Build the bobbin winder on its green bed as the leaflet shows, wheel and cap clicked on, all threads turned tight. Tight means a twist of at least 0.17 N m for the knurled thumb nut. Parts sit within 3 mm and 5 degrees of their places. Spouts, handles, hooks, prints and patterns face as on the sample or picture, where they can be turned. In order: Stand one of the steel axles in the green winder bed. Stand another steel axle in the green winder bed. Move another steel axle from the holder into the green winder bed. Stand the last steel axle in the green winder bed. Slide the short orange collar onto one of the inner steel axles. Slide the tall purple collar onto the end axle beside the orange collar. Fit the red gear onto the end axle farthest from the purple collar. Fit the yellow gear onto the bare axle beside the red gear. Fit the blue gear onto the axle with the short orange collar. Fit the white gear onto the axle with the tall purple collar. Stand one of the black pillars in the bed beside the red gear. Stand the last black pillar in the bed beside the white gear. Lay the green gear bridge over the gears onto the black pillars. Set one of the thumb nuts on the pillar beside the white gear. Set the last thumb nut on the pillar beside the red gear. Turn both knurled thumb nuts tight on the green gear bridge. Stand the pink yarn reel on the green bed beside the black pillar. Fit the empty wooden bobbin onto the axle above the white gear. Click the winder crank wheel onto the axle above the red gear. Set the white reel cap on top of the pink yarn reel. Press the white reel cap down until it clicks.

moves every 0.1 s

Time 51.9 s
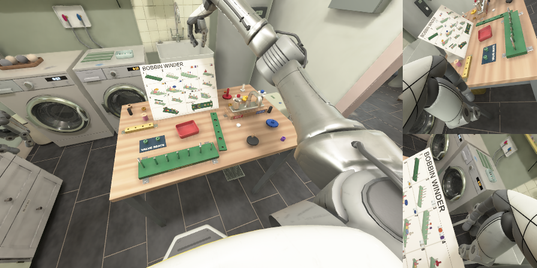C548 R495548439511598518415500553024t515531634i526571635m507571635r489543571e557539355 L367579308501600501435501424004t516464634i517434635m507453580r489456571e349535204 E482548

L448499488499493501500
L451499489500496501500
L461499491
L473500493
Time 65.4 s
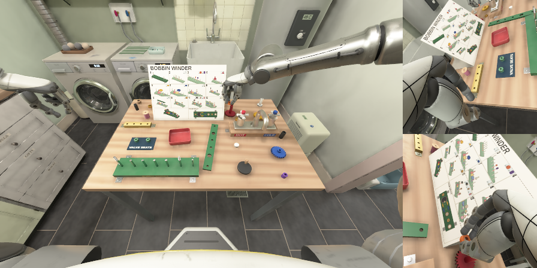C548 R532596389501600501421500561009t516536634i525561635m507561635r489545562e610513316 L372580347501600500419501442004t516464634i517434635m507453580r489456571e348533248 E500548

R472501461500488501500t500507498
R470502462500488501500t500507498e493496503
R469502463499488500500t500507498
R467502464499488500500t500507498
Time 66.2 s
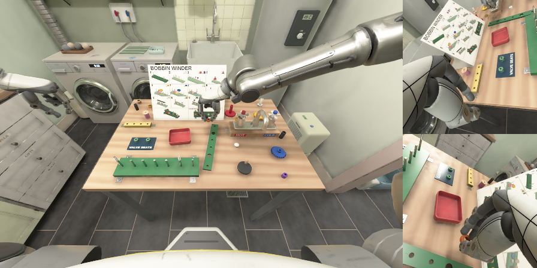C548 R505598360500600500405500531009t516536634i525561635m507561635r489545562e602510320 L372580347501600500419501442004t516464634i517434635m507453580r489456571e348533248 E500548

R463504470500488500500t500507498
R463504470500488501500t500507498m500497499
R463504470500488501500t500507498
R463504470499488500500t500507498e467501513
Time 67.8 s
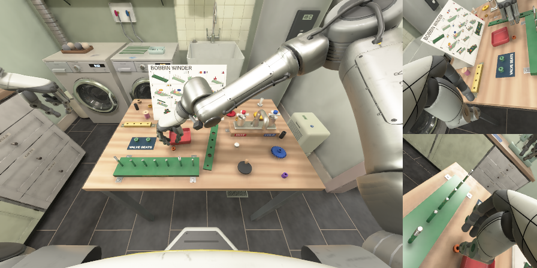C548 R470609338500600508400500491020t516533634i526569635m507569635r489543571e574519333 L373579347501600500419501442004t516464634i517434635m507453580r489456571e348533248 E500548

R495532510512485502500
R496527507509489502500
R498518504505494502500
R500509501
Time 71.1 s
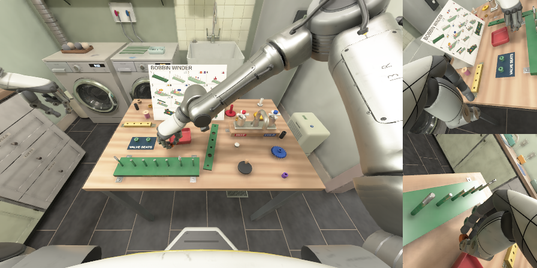C548 R468613339490598519411500454008t516538634i526563635m506561635r489544564e566514333 L373579347501600500419501442004t516464634i517434635m507453580r489456571e349533248 E500548

R504467482499481499500t500508498m500497499r500501498e524524505
R503472485499486499500
R501482490499493499500t501507498m500496498r500501499
R501491495t500503499m500497499
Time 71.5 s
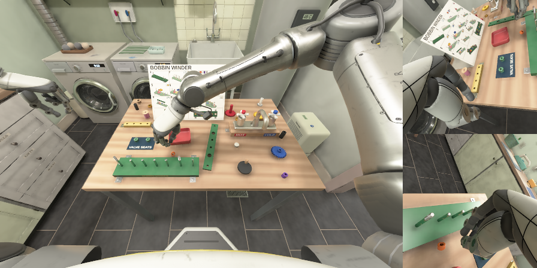C548 R468602333487598516422500437000t518545633i525558635m506558634r489545562e573518333 L373579347501600500419501442004t516464634i517434635m507453580r489456571e348533248 E500548

R501497498t499495502i500502501m500501501r500499505
Rt499498502i500498501m500499502r500498510
R501500499t500500501i500497500m500498501
Rt501504500i500495500
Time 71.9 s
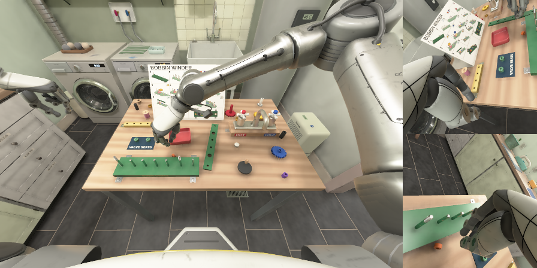C548 R469602333487598516422500437000t517543634i525558636m507557636r489543571e573518333 L373579347501600500419501442004t516464634i517434635m507453580r489456571e348533248 E500548

Rt500504499i500498499m500498499r500500501
Rt500505499i499498499m500498499r500500498
R502503499499504499500t500500499i500502499m500503499
R504508500497509498500t498492500i501509500m500510500r500500499
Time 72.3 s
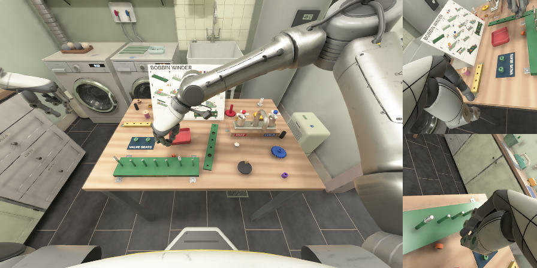C548 R469603333489598515420500440000t518545634i525558635m507557634r489543570e573518333 L373579347501600500419501442004t516464634i517434635m507453580r489456571e348533248 E500548

R505516501494516497500t498486500i502514501m500515501r500500501
R506523502492523496500t498487501i500512501m500513501e483482496
R507527502491526496500i499507500e473474493
R507526502491525497500e464471491
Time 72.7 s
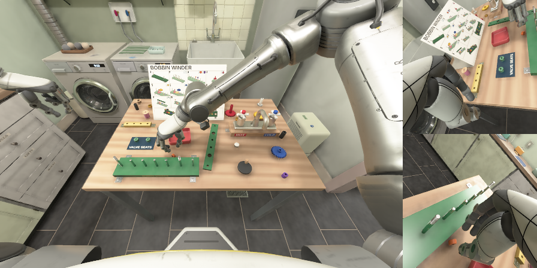C548 R471613333498600505405500468023t515531635i526571635m507571635r489543571e566511331 L373579347501600500419501442004t516464634i517434635m507453580r489456571e348533248 E500548

R506521501493518498500t500499500
R504514501497510499500
R503507500499504500500
R502502499
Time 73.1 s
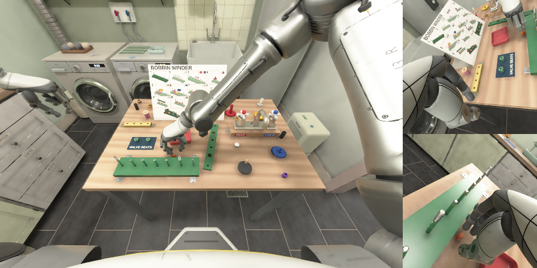C548 R473618334500600499402500482024t515531634i525571635m507571635r489543571e556503328 L373579347501600500419501442004t516464634i517434635m507453580r489456571e348533248 E500548

hold
hold
R499501498
R499504498
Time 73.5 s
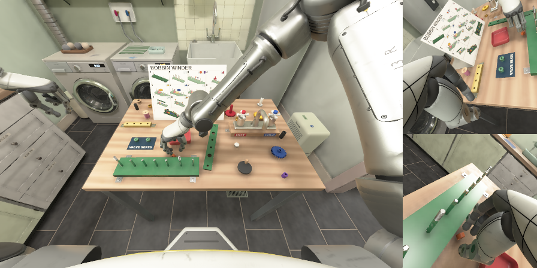C548 R472619334500600500402500481024t515531634i525571635m507571635r489543571e555503328 L373579347501600500419501442004t516464634i517434635m507453580r489456571e348533248 E500548

R500506498
R501506498
R501504498
R501503498
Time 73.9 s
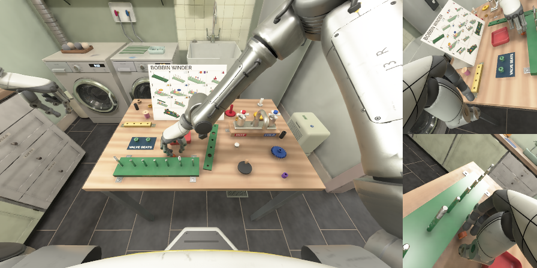C548 R472621334500600500402500481024t515531634i525571635m507571635r489543571e552503328 L373579347501600500419501442004t516464634i517434635m507453580r489456571e348533248 E500548

R501502498
R501501499
R502500500
R503500501
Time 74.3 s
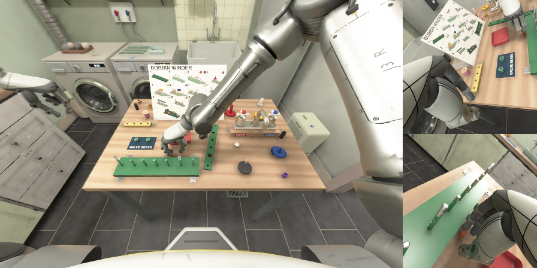C548 R473622334500600500402500481024t515531634i525571635m507571635r489543571e552503328 L373579347501600500419501442004t516464634i517434635m507453580r489456571e348533248 E500548

R504499502
R504499502
R504498502
R504499502
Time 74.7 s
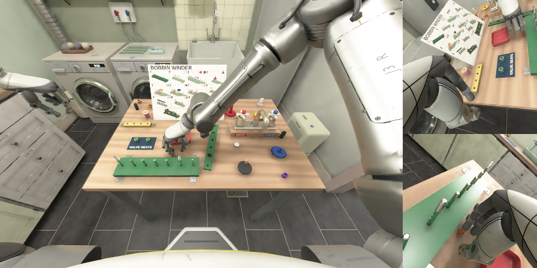C548 R474621336500600500402500481024t515531634i525571635m507571635r489543571e556506330 L373579347501600500419501442004t516464634i517434635m507453580r489456571e348533248 E500548

R503498503
R503498502
R504498502
R503498502
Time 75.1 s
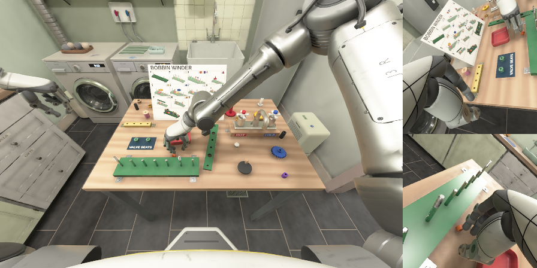C548 R475621337500600500402500481024t515531634i525571635m507571635r489543571e561510331 L373579347501600500419501442004t516464634i517434635m507453580r489456571e348533248 E500548

R502498500
R499497498
R496497495
R493498494
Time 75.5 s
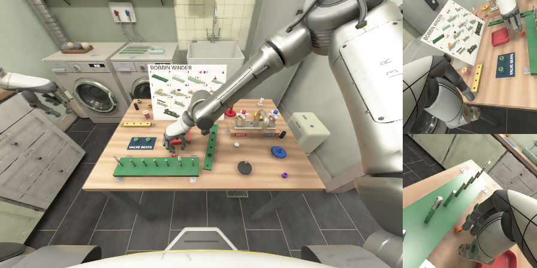C548 R474620337500600500402500481024t515531634i525571635m507571635r489543571e562510331 L373579347501600500419501442004t516464634i517434635m507453580r489456571e348533248 E500548

R493499493
R494501494
hold
hold
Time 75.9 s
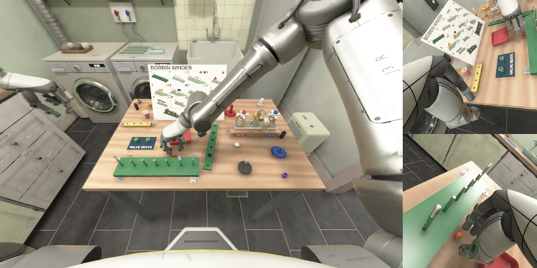C548 R472620336500600500402500481024t515531634i525571635m507571635r489543571e556507330 L373579347501600500419501442004t516464634i517434635m507453580r489456571e348533248 E500548

hold
R503500494
R504501491
R503502492
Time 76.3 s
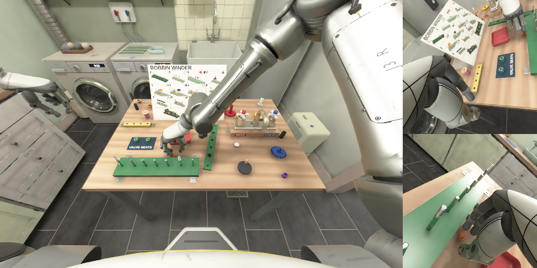C548 R472621334500600500402500481024t515531635i525571635m507571635r489543571e552503328 L373579347501600500419501442004t516464634i517434635m507453580r489456571e348533248 E500548

R501503496
R501504498
R502503499
hold
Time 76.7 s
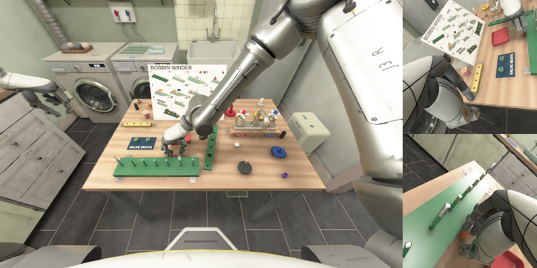C548 R473622334500600500402500481024t515531635i525571635m507571635r489543571e550503327 L373579347501600500419501442004t516464634i517434635m507453580r489456571e348533248 E500548

R501500499
R502499500
R503499502
R504499502
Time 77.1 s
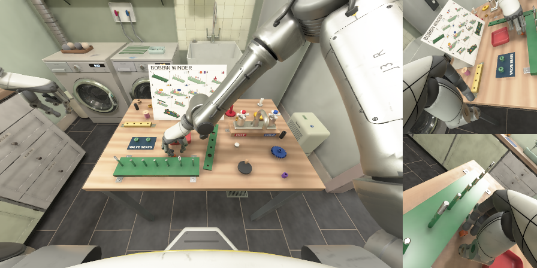C548 R473622335500600500402500481024t515531635i525571635m507571635r489543571e552504328 L373579347501600500419501442004t516464634i517434635m507453580r489456571e348533248 E500548

R504499502
R504499502
R504499502
R503498503
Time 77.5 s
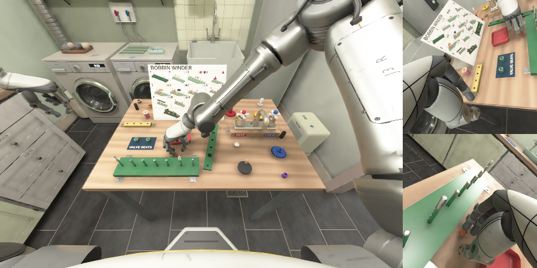C548 R475622336500600500402500481024t515531635i525571635m507571635r489543571e558508330 L373579347501600500419501442004t516464634i517434635m507453580r489456571e348533248 E500548

R504498503
R504498503
R504498503
R501497500
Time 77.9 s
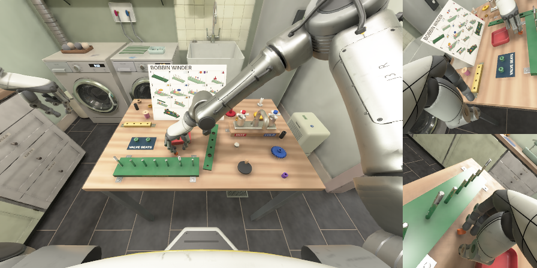C548 R476621338500600500402500481024t515531635i525571635m507571635r489543571e564512332 L373579347501600500419501442004t516464634i517434635m507453580r489456571e348533248 E500548

R499496498
R496496496
R494498494
R493499494
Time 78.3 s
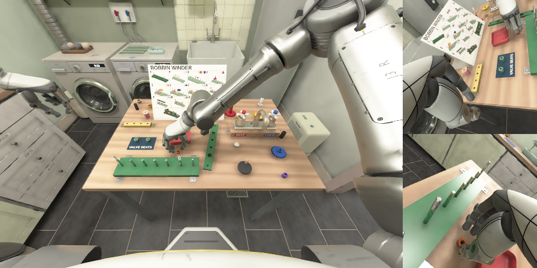C548 R473620337500600500402500481024t515531635i525571635m507571635r489543571e562511331 L373579347501600500419501442004t516464634i517434635m507453580r489456571e348533248 E500548

R494500494
hold
hold
R501500498
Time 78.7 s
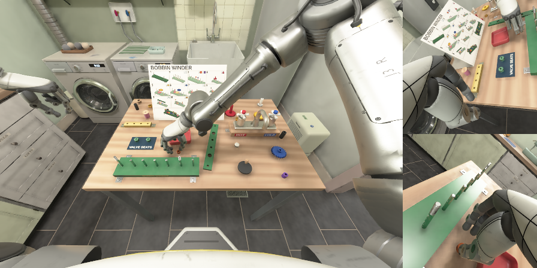C548 R472620336500600500402500481024t515531635i525571635m507571635r489543571e559509331 L373579347501600500419501442004t516464634i517434635m507453580r489456571e348533248 E500548

hold
hold
Re509513505
Re522525509
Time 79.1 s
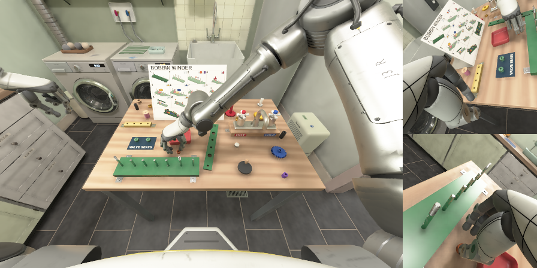C548 R472620336500600500402500481024t515531635i525571635m507571635r489543571e560510331 L373579347501600500419501442004t516464634i517434635m507453580r489456571e348533248 E500548

Re530539512
Re532544511
Re528548509
Re525550507
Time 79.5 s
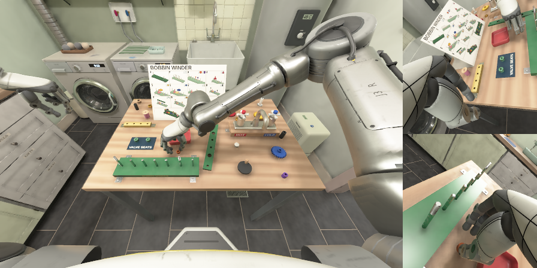C548 R472620336500600500402500481024t515531635i525571635m507571635r489543571e572526335 L373579347501600500419501442004t516464634i517434635m507453580r489456571e348533248 E500548

Re522550504
Re515541502
hold
hold
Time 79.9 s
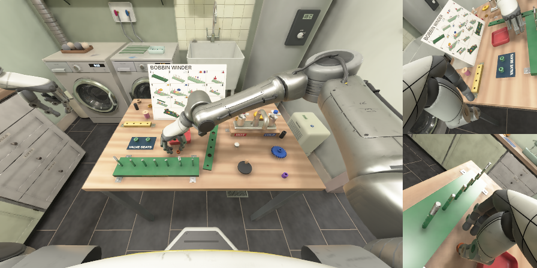C548 R472620336500600500402500481024t515531635i525571635m507571635r489543571e579541336 L373579347501600500419501442004t516464634i517434635m507453580r489456571e348533248 E500548

hold
hold
R502501500500502500500
R504503502500504500500
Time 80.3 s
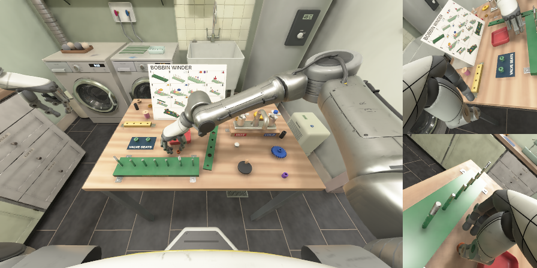C548 R472621336500600500401500483024t515531635i525571635m507571635r489543571e580541336 L373579347501600500419501442004t516464634i517434635m507453580r489456571e348533248 E500548

R505508503500505500500
R505511503500504500500
R503510501500503500500
R502507500
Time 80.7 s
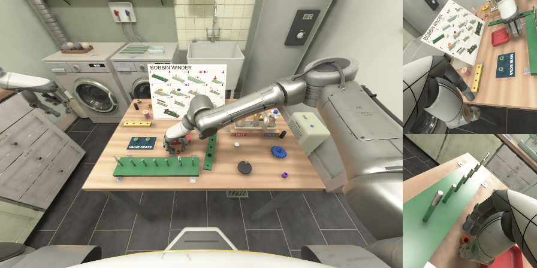C548 R473625338500600499401500488024t515531635i525571635m507571635r489543571e581545336 L373579347501600500419501442004t516464634i517434635m507453580r489456571e348533248 E500548

hold
hold
hold
Rt501504500i500497500m500496500
R500500499t501506500i500496500m500495500
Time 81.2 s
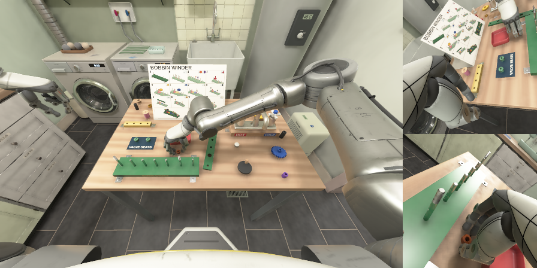C548 R474625338500600500401500488021t516533635i525570635m507569636r489543571e581546336 L373579347501600500419501442004t516464634i517434635m507453580r489456571e348533248 E500548

Ri500495500m500495500
R501500499t501505500i500495500m500495500
Rt501505500i500495500m500495500
Rt501505500i500495500m500494500
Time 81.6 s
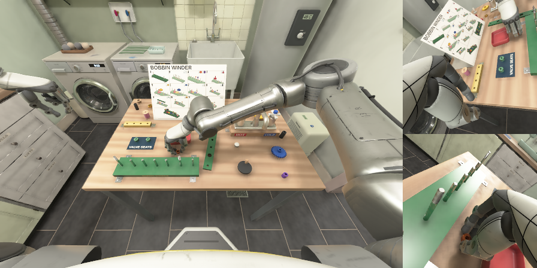C548 R474625338500600500401500488011t516537635i526564635m507565636r489543571e581546336 L373579347501600500419501442004t516464634i517434635m507453580r489456571e348533248 E500548

Rt500500499i500495500m500500499
Rt501503499i500499500m500498499
Rt501508498i499498499m500496498r500500499
Rt501510498r500500497
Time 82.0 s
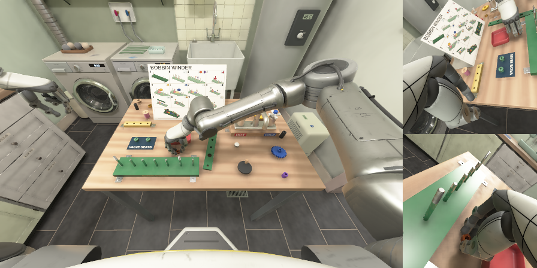C548 R474625338500600500401500488010t516537635i525562636m507564636r489543570e581546336 L373579347501600500419501442004t516464634i517434635m507453580r489456571e348533248 E500548

Rt501510497m500495498
Rt501510497i500497499r500500497
Rt501509497r500500497
Rt501509498r500500497
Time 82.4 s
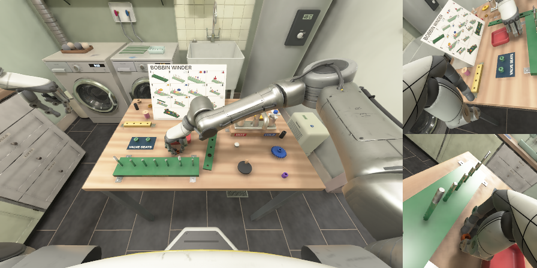C548 R474625338500600500401500488009t516538634i526563636m507564636r489543566e581546336 L373579347501600500419501442004t516464634i517434635m507453580r489456571e348533248 E500548

hold
Rt501509498r500501497
hold
hold
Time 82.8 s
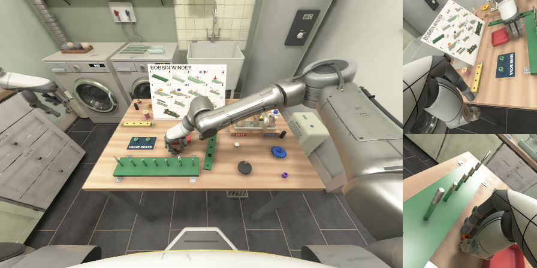C548 R474625338500600500401500488009t516538635i526563636m507564636r489544563e581546336 L373579347501600500419501442004t516464634i517434635m507453580r489456571e348533248 E500548

R500493498500501501500t501508497r500501499
R499485497500502501500
R497472495500505501500
R494463492500507501500
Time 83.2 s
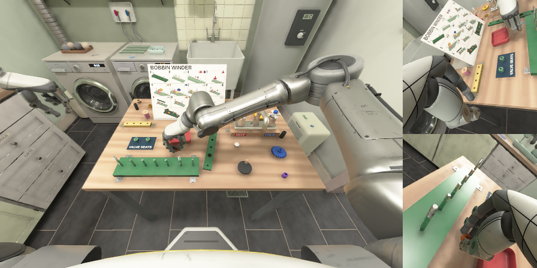C548 R472617337499600499400499494009t516538634i526563636m507564636r489545562e582543336 L373579347501600500419501442004t516464634i517434635m507453580r489456571e348533248 E500548

R492459490499507501500
R491461490499506501500
R493469492499504501500
R495479494500503500500
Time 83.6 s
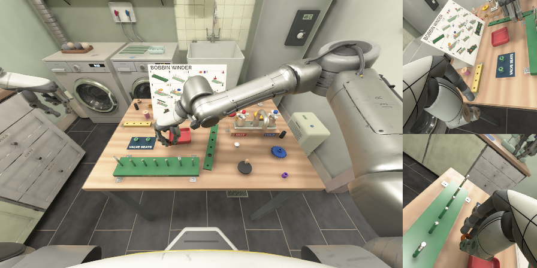C548 R469603334498600498400498501009t516538634i526563636m507564636r489545562e582535335 L373579347501600500419501442004t516464634i517434635m507453580r489456571e348533248 E500548

R498489496500501500500
hold
hold
hold
hold
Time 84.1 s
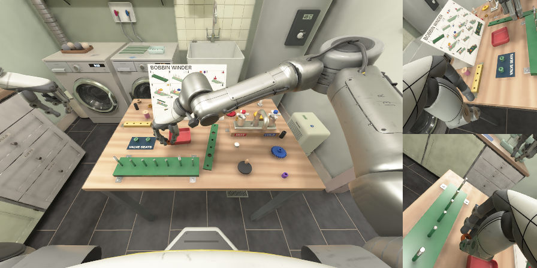C548 R468602333498600498400498502009t516538634i526563636m507564636r489545562e581534335 L373579347501600500419501442004t516464634i517434635m507453580r489456571e348533248 E500548

Rt501508498i499496498r500501499 B497503500
B488512500
B477523500
B469530500
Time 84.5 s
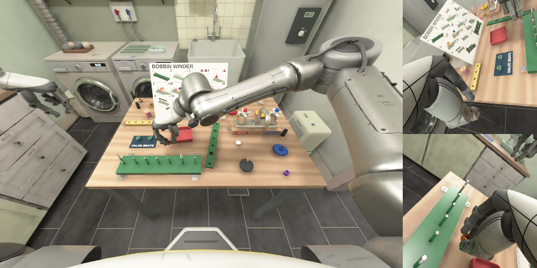C548 R468602332498600498400498502009t516538635i526562635m507564636r489546562e579534333 L372579347500600500419500442004t516464634i517434635m507453580r489456571e346532246 E500548

B469529500
B477522500
B489510500
hold
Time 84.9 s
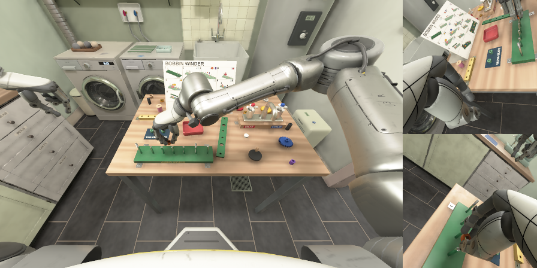C547 R469602334499600499400499502009t516538635i526562635m507564636r489546562e584534337 L373579348501600501419501442004t516464634i517434635m507453580r489456571e350533251 E500548

hold
hold
hold
hold
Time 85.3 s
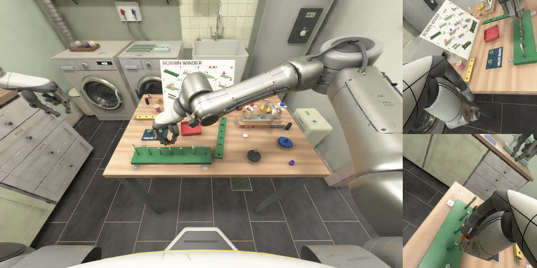C548 R468602333498600498400498502009t516538635i526562635m507564636r489546562e581534335 L372579347500600500419501442004t516464634i517434635m507453580r489456571e348533248 E500548

R500499498
hold
hold
hold
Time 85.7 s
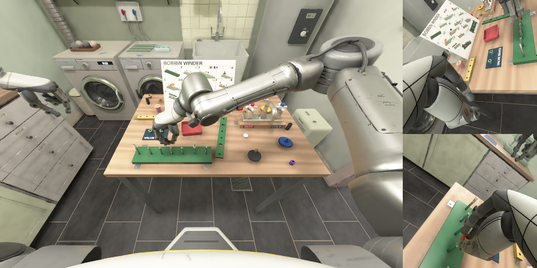C548 R468602333498600498400498502009t516538635i526562635m507564636r489546562e581534335 L373579347501600500419501442004t516464634i517434635m507453580r489456571e348533248 E500548

hold
R500504498502500499500
R501509498503500498500
R501511498504501498500
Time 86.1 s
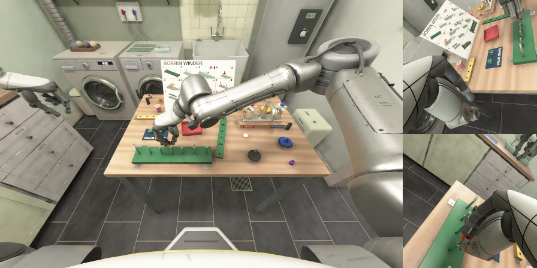C548 R468604333500600501400500502009t516538635i526562635m507564636r489546562e581535336 L373579347501600500419501442004t516464634i517434635m507453580r489456571e348533248 E500548

R501510498504501499500
R501506499
R501502499
hold
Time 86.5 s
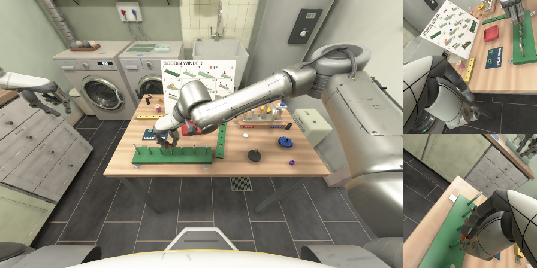C548 R468607333501600504400500503009t516538635i526562635m507564636r489546562e580538336 L373579347501600500419501442004t516464634i517434635m507453580r489456571e348533248 E500548

hold
R502501498502500503500
R503502498505500506500
R503503498506500508500
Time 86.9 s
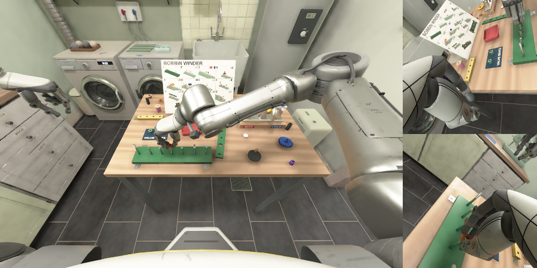C548 R469607333495600508400495502009t516538635i526562635m507564636r489546562e583541336 L373579347501600500419501442004t516464634i517434635m507453580r489456571e348533248 E500548

R503503498505500508500
R502502498503500505500
hold
hold
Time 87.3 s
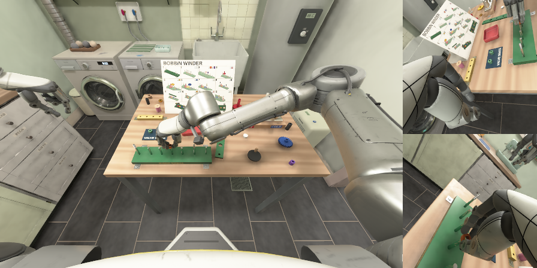C548 R469608333489599512401489502009t516538635i526562635m507564636r489546562e586548335 L372579347501600500419501442004t516464634i517434635m507453580r489456571e348533248 E500548

hold
R501501499502500500500
R501502498503500499500
R501504498
